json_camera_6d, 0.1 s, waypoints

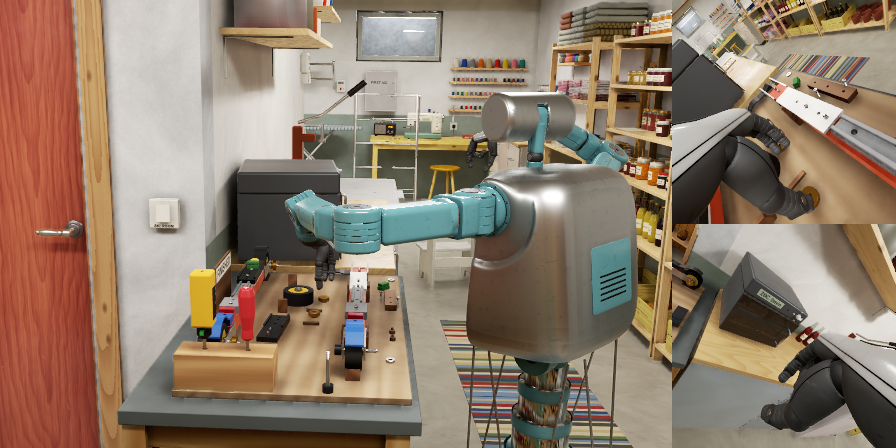R 439 -179 2182, -16 94 30, -83 -30 48, 21, tips 15 22 125, 15 72 126, 6 44 74. L -30 139 1756, 2 99 16, -24 16 -96, 65, tips 15 -7 125, 24 -87 125, 7 -87 125. Base. Camera 1495, 1 -98 -21
{"right": {"position": [0.439, -0.179, 2.182], "rotation": [-0.541, 0.170, -0.823, -0.825, -0.296, 0.481], "gripper": 0.021, "thumb": [0.015, 0.022, 0.125], "index": [0.015, 0.072, 0.126], "middle": [0.006, 0.044, 0.074]}, "left": {"position": [-0.030, 0.139, 1.756], "rotation": [0.970, 0.015, -0.243, -0.242, 0.160, -0.957], "gripper": 0.065, "thumb": [0.015, -0.007, 0.125], "index": [0.024, -0.087, 0.125], "middle": [0.007, -0.087, 0.125]}, "base": [0.000, 0.000, 0.000]}

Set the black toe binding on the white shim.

{"right": {"position": [0.439, -0.179, 2.181], "rotation": [-0.541, 0.171, -0.823, -0.825, -0.296, 0.481], "gripper": 0.022, "thumb": [0.016, 0.021, 0.125], "index": [0.015, 0.073, 0.125], "middle": [0.006, 0.044, 0.074]}, "left": {"position": [-0.057, 0.149, 1.736], "rotation": [0.991, -0.044, 0.127, 0.133, 0.182, -0.974], "gripper": 0.065, "thumb": [0.015, -0.007, 0.124], "index": [0.024, -0.087, 0.125], "middle": [0.006, -0.087, 0.125]}, "base": [0.000, 0.001, 0.000]}
